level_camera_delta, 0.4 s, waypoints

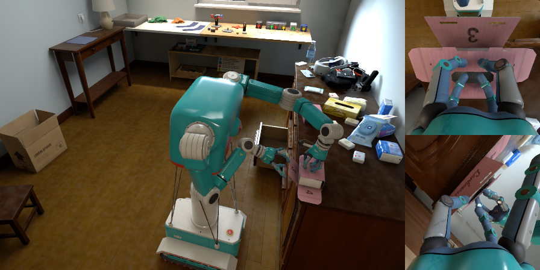R 402 856 975, 90 40 -14, 39 -91 -12, 18, tips 0 -17 123, 98 0 106, 0 15 123, -94 0 110. L 508 854 953, -20 98 7, -44 -15 88, 30, tips 0 22 123, 21 0 123, 0 -21 123, -22 0 123. Base. Camera 924, 0 58 82, 100 0 0

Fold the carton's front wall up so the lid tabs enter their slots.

R500500500500500500501i501500499m500500500r501500500 L497495501490500469501t500500501i500500500m500500500r499500500 B500500500
